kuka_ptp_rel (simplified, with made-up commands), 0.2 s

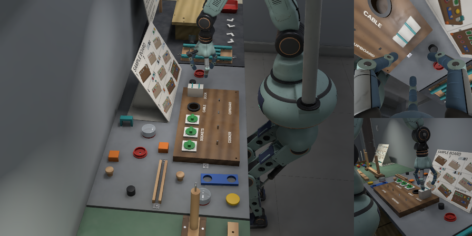R joints 10 13 134 2 25 64, 316 -61 888, 0 -1 -100, 24 -97 1, 72, tips 0 -44 146, 38 22 146, -38 22 146. Torso joints 258. Base. Camera 266 1587 1982, 8 -76 -64, -99 -11 0

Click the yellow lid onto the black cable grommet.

PTP_REL {A1 -9.67, A2 -0.82, A3 3.11, A4 -3.54, A5 -2.43, A6 2.97}
GRIP(72.2)
